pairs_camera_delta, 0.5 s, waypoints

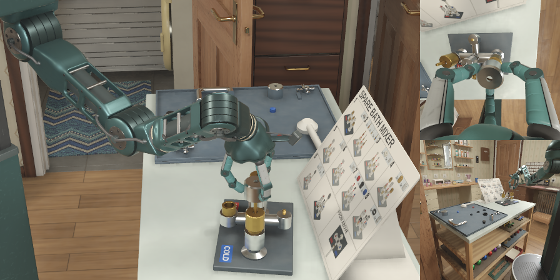R 94 95 1419, 15 79 60, -59 56 -59, 45, tips 0 -30 152, 28 16 152, -26 15 152. Base. Camera 956, -1 -88 -48

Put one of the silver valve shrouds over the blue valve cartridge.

position x=+1 y=+24 z=+13 rotation rx=-0.7 ry=-0.3 rz=+0.6 grip=-15 thumb thumb_x=+0 thumb_y=+10 thumb_z=-3 index index_x=-12 index_y=-8 index_z=-5 middle middle_x=+13 middle_y=-6 middle_z=-5 | base forward=+0 left=+0 turn_left=+0.0
